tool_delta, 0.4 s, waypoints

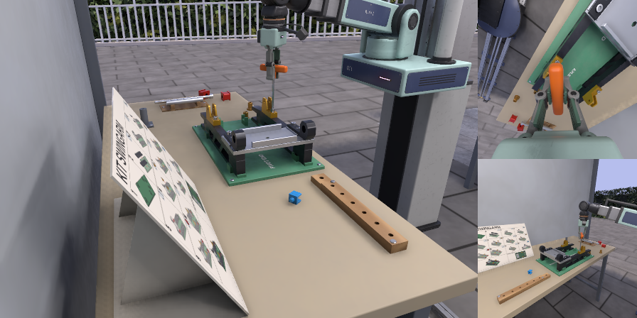R 98 229 1093, -1 100 1, -54 0 -84, 16. Base. Camera 1237, -1 43 91, 100 3 0

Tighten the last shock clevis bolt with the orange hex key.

R501500500501500613485 B500500500
